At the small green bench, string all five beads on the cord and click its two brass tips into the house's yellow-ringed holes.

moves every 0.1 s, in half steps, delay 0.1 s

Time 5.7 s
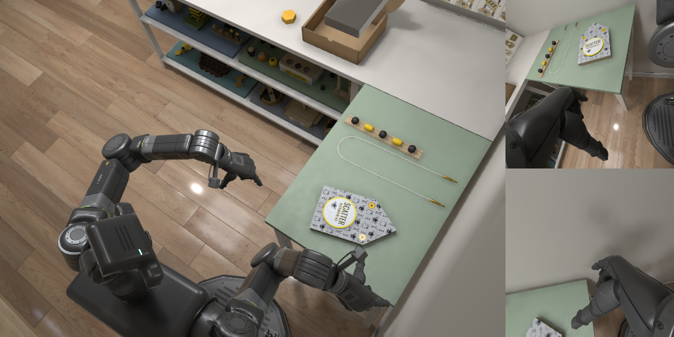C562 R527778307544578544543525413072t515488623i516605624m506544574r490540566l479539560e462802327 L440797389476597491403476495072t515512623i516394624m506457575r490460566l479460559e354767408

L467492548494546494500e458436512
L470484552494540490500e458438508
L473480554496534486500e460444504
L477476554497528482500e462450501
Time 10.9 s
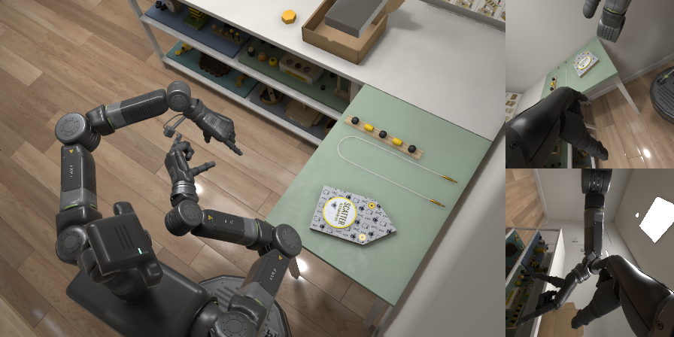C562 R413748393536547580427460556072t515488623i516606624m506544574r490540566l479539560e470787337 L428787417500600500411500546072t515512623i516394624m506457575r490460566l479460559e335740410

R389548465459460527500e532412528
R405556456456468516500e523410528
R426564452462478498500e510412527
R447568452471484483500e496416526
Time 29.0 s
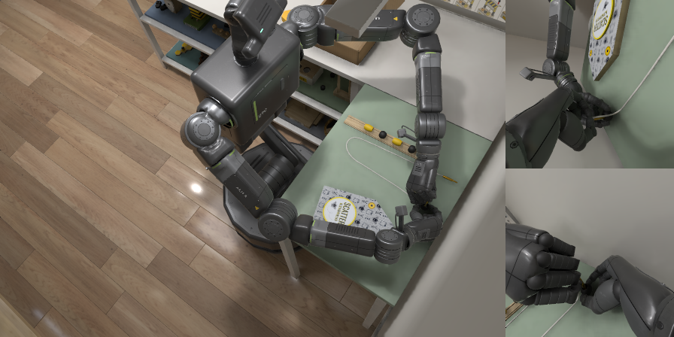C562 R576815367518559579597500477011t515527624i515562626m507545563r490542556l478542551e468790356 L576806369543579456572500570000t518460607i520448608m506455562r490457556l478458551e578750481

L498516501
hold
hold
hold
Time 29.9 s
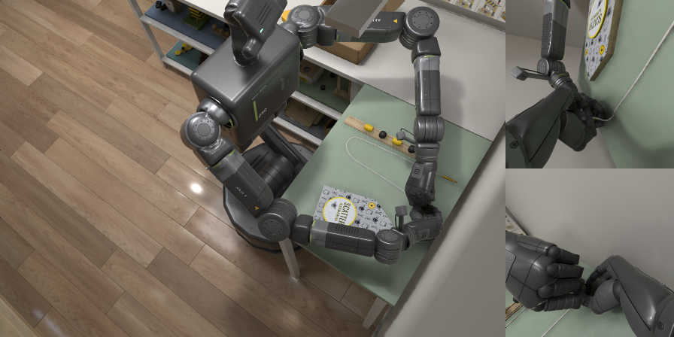C562 R575815367519559579597500477011t515527624i515562626m507545563r490542556l478542551e468790356 L576810369543579456572500570000t518461606i519446607m506456567r490459560l479460554e578752480

Lt500505500i499494500m500500505r500500502l500501504
Lt500502500r500500502l500500503
Lm500500502r500500502
L499496503r500500502
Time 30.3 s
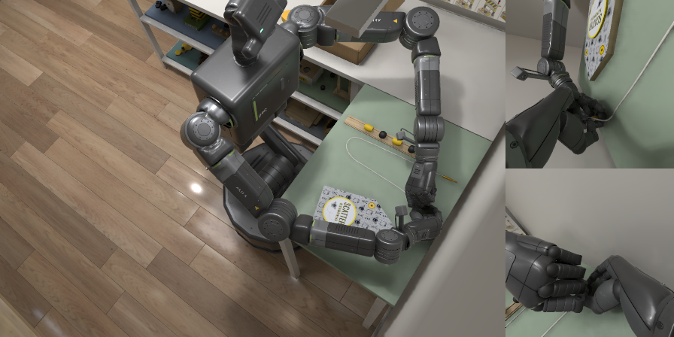C562 R575815367519559579597500477011t515527624i515562626m507545563r490542556l478542551e468790356 L576810369543579456572500570005t518467606i518438607m506457573r490459563l479461559e578752480

L506480511505500504500r500500502
R498496501499498498500 L515462524509498509500i500501500r500500502
R496494502494494494500 L526448536519498519500
R496492505487490489500 L533450546527500526500
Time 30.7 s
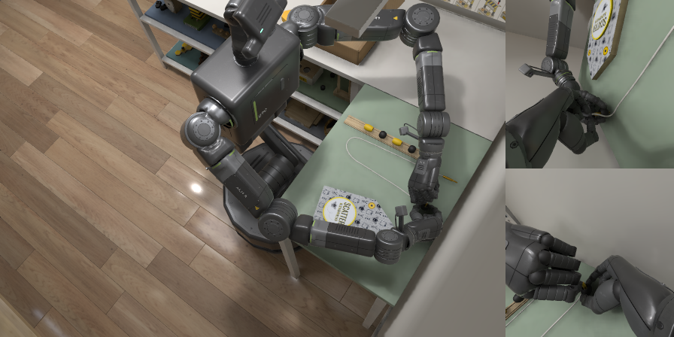C562 R575815367518559578598498479011t515527624i515562626m507545563r490542556l478542551e468790356 L578805373539584461571500570005t517468607i518438608m506457574r490460566l479461559e578749483

R493490508478482480500 L538452550536500533500
R490488512471478475500 L540460554538500537500
R487486514465474473500 L538466550538500538500e497480470
R486484516462472475500 L534474547537500535500
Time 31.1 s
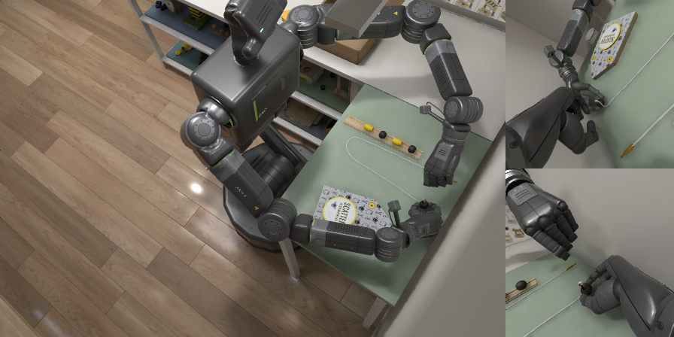C562 R574813368518570569598481494011t515527624i515562626m507545563r490542556l478542551e467790356 L586798384517597482571500570005t517468607i518438608m506457574r490459566l479461559e578746481

R484484517457472475500e492492489 L530478539532500531500
R483484520456472476500 L523482531527500524500
R482486521456474476500 L512490518516500514500
R481486524455474479500 L502494508
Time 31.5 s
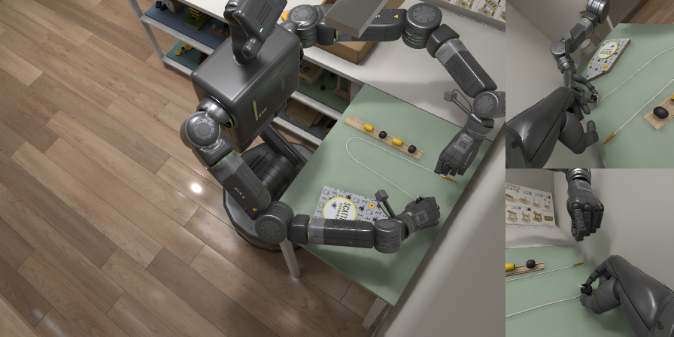C562 R572812371518583553594469516011t515527624i515562626m507545563r490542556l478542551e466789354 L590795390501600498571500570005t517468607i518438608m506457574r490459566l479461559e578744476

R477488526453476480500
R477490528452478482500
R475494529452480482500
R474496532450482483500
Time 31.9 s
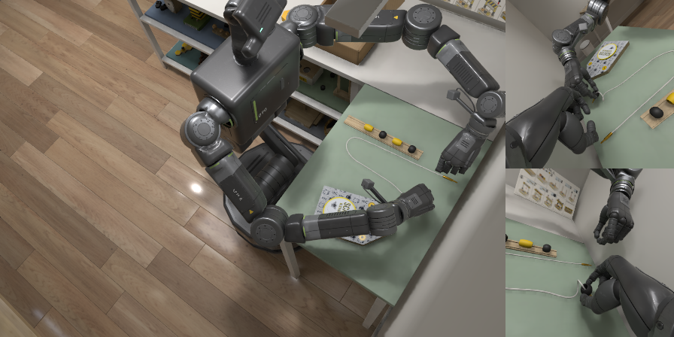C562 R568811375524593528585466541011t515527624i515562626m507545563r490542556l478542551e462790351 L590794391500600500571500570005t517468607i518438608m506457574r490459566l479461559e577744474

R470498534449484484500
R466502538447484485500
R457506548448486487500
R448510559448490487500
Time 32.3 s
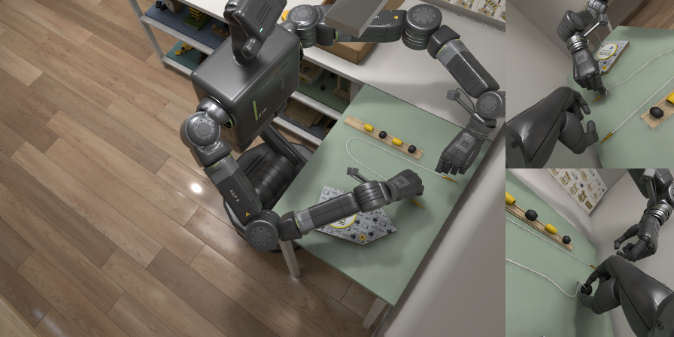C562 R562811382533594494575478562011t515527624i515562626m507545563r490542556l478542551e457790348 L590794391500600500571500570005t517468607i518438608m506457574r490459566l479461559e577744474

R430512578451492488500
R414514593453494489500
R404516601460496492500
R403514599469500494500
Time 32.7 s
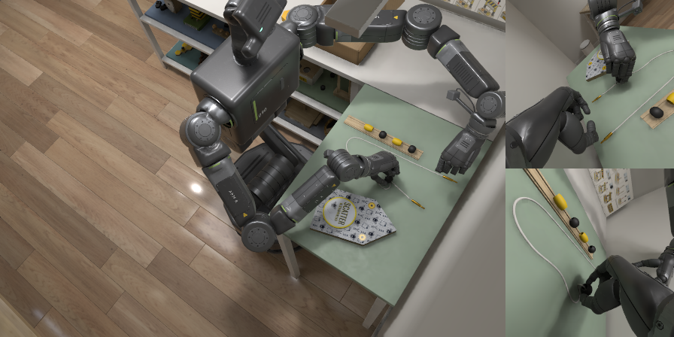C562 R550814395540586470572491569011t515527624i515562626m507545563r490542556l478542551e453794349 L590794391500600500571500570005t517468607i518438608m506457574r490459566l479461559e577744474

R409512593477500494500
R420508583484500495500
R437504565490500498500
R452502546494500501500
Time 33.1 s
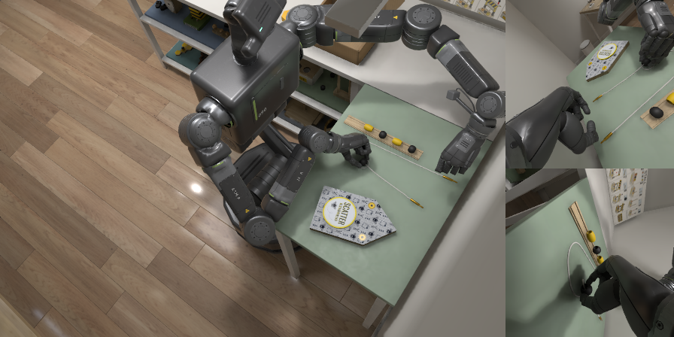C562 R532816413543579457571499570011t515527624i515562626m507545563r490542556l478542551e451803358 L590794391500600500571500570005t517468607i518438608m506457574r490459566l479461559e577744474

R473500526
hold
hold
hold
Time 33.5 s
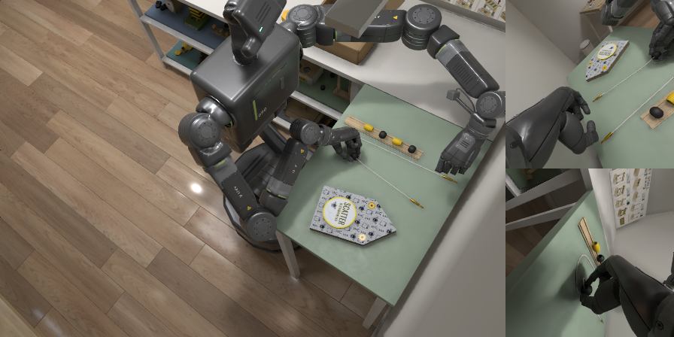C562 R529816416543579456571500570011t515527624i515562626m507545563r490542556l478542551e451805360 L590794391500600500571500570005t517468607i518438608m506457574r490459566l479461559e577744474

hold
hold
hold
hold
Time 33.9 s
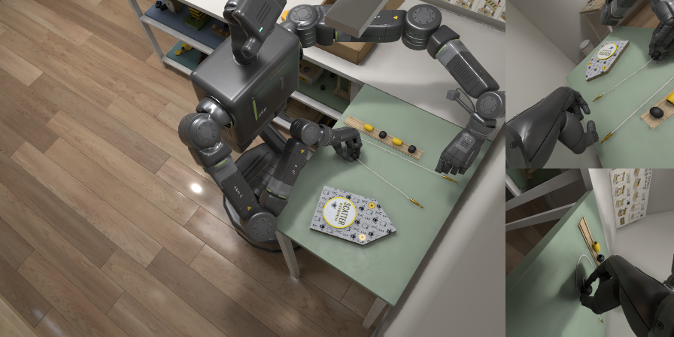C562 R529816416543579456571500570011t515527624i515562626m507545563r490542556l478542551e451805360 L590795391500600500571500570005t517468607i518438608m506457574r490459566l479461559e577744474

hold
hold
hold
hold
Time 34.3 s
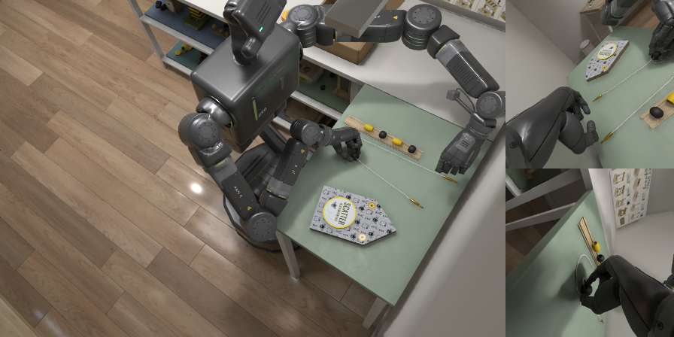C562 R529816416543579456571500570011t515527624i515562626m507545563r490542556l478542551e452805360 L590794391500600500571500570005t517468607i518438608m506457574r490459566l479461559e577744474

hold
hold
Rr499501500
Rt501504499i501496499
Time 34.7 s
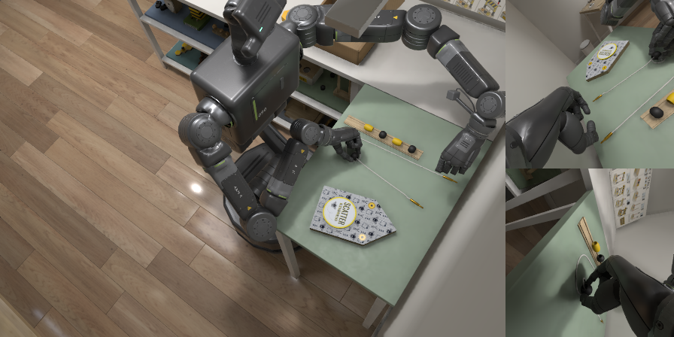C562 R529816416543579456571500570011t515527624i515562626m507545563r490542556l478542551e452805360 L590794391500600500571500570005t517468607i518438608m506457574r490459566l479461559e577744474

Rt500499500i500501500r500499500
Rr501499500
Rt500499500i500502500
Rt500498500i500502500
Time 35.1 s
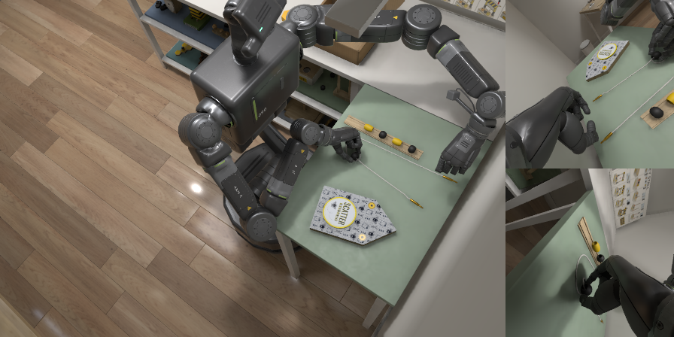C562 R529816416543579456571500570014t515526624i515564626m507545563r490542556l478542551e452805360 L590794391500600500571500570005t517468607i518438608m506457574r490459566l479461559e577744474

Rt500496500i500503500
Rt500493500i500509499m500500503r500498502l500499501
Rt500496500i500507499m499499506r499499506l501498505
Rt500499500m499498507l500498504
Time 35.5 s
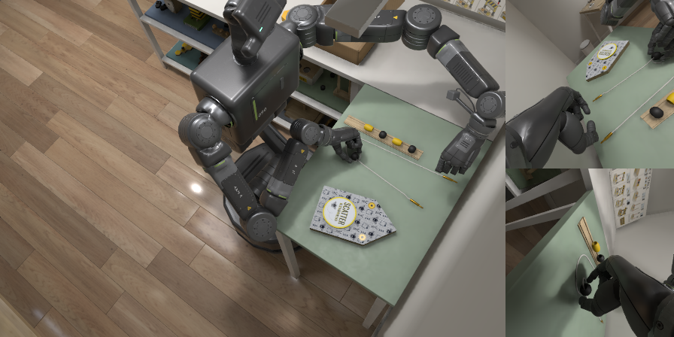C562 R529816416543579456571500570021t515521624i515570626m507545565r491541557l478541551e452805360 L590794391500600500571500570005t517468607i518438608m506457574r490459566l479461559e577744474

Rm499499507r500500504l501498506
R497484499m500500505r500500502 L488502495
R497462499m500500502r500500502l501499504 L476510490
R500432504m500500502r500500502l500500502e544474497 L457524480
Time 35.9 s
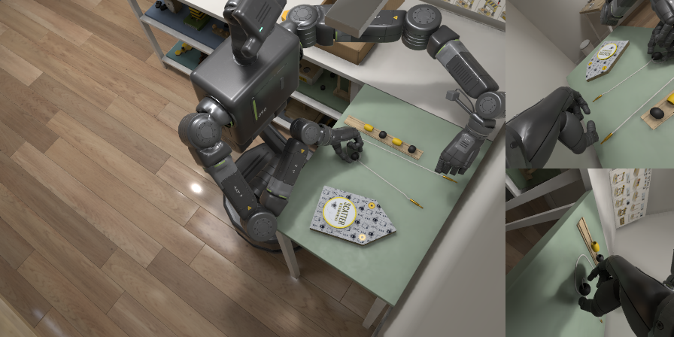C562 R529813416543579456571500570022t515521624i515573625m506544573r490540563l479539558e453804360 L588795390500600500571500570005t517468607i518438608m506457574r490459566l479461559e577745474

R503410514500496500500r500500502 L444536471500498500500
R519418540500492500500r500500502 L432544466
R540454576500486500500 L429550465498498501500
R553490601500484500500e578482563 L439548471e496518484
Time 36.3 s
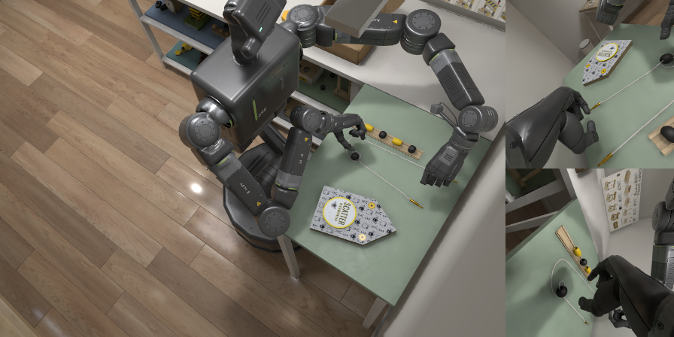C562 R533800423545579458568500573022t515521624i515573625m506543574r490540566l479539559e467798364 L577804384500600500571500571005t517468607i518438608m506457574r490459566l479461559e577749472

R555508604500484500500e574464547 L455542479
R541522582502488499500e558454519 L475528486
R526538549502492499500e533462498
R510538524e511480492 L495502498
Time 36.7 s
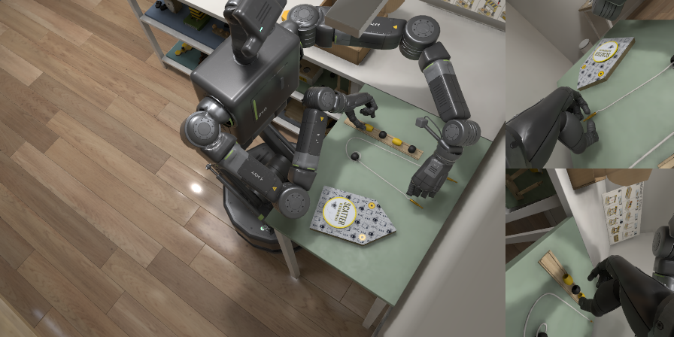C562 R542804440548579462561500579022t515521624i515573625m506543574r490540566l479539559e478791370 L571810381500600500571500571005t517468607i518438608m506457574r490459566l479461559e576751470

hold
R498504501
hold
hold
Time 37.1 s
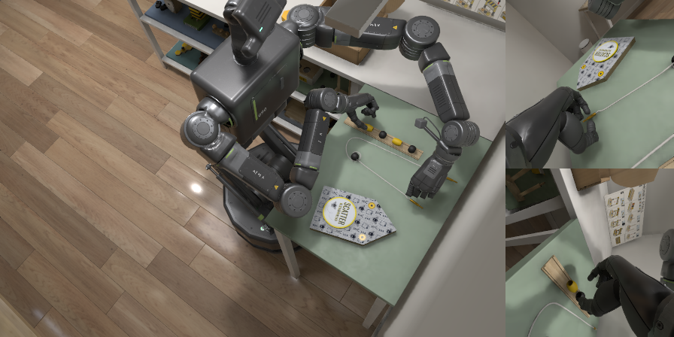C562 R543807441548579463561500579022t515521624i515573625m506543574r490540566l479539559e479790370 L571810381500600500571500571005t517468607i518438608m506457574r490459566l479461559e576751470

hold
hold
Re510474485
Re521450475
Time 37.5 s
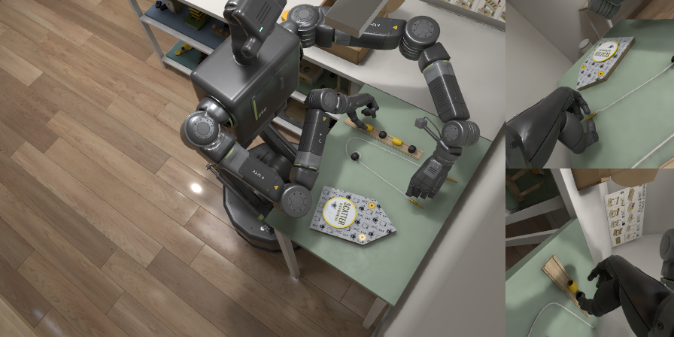C562 R543807441548579463561500579022t515521624i515573625m506543574r490540566l479539559e479789369 L571810381500600500571500571005t517468607i518438608m506457574r490459566l479461559e576751470

Re528434472
Re525432475
Re522442482
hold
